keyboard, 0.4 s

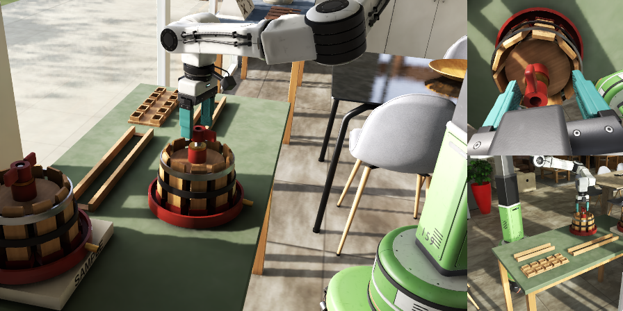R -54 494 1074, 0 100 0, 48 0 88, 76. Base. Camera 692, 3 47 88, 100 -7 0

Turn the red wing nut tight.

> d13 w53 q9 z18
